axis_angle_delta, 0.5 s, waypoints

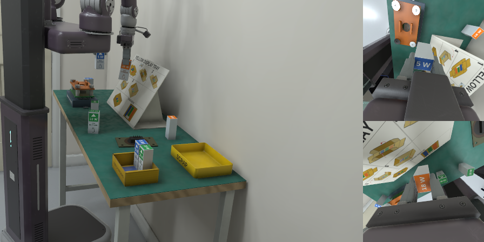R 286 -89 1071, 0 -1 -100, -69 -73 1, 32. L 312 166 1070, 1 0 -100, 94 -33 1, 41. Base. Camera -760 -1458 1367, 69 65 -31, 71 -70 10

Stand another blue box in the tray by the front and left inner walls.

right position: 0.0 0.0 0.0; gripper: 3.0
left position: 0.0 0.0 -0.1; rotation: 0.99 0.10 0.07 0.2; gripper: 3.8
base: -5.0 -10.1 -16.3
